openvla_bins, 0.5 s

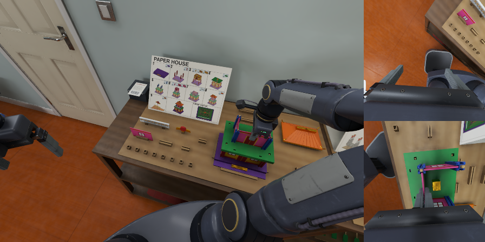R 274 60 633, 0 64 77, 29 -74 61, 2. L -367 89 399, 0 63 78, 96 -22 18, 110. Base. Camera 728, 0 -63 -78

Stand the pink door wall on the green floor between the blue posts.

128 130 130 128 128 128 60 128 128 128 128 128 128 255 128 128 128
